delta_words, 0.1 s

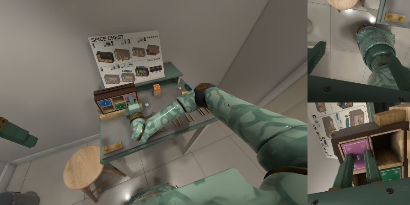R -124 401 388, -35 0 94, 0 100 0, 20. L -327 221 69, 0 100 0, 96 0 27, 110. Base. Head -16 48. Camera 1346, 0 74 67, 100 0 0

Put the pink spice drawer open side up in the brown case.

R right 6 near 13 tipaway 0 L right 0 B500500500 E501500
